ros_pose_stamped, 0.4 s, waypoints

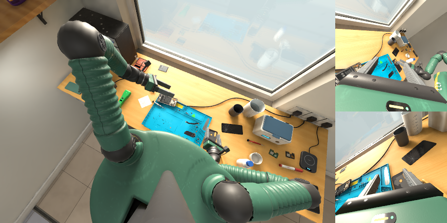R 367 -175 70, 83 10 -54, -7 -96 -29, 77. L 428 165 281, 24 -82 -52, -69 -52 50, 84. Camera 84 23 920, 33 15 -93, 41 -91 0
right_pose: {position: {x: 0.3669, y: -0.1754, z: 0.0695}, orientation: {x: -0.873, y: 0.101, z: -0.464, w: 0.111}}
right_gripper: {position: 0.0772}
left_pose: {position: {x: 0.4285, y: 0.1648, z: 0.2813}, orientation: {x: 0.825, y: -0.282, z: 0.284, w: 0.399}}
left_gripper: {position: 0.0840}

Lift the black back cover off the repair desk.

right_pose: {position: {x: 0.3056, y: -0.1941, z: 0.0450}, orientation: {x: -0.885, y: -0.025, z: -0.465, w: 0.020}}
left_pose: {position: {x: 0.4285, y: 0.1649, z: 0.2813}, orientation: {x: 0.825, y: -0.282, z: 0.284, w: 0.399}}
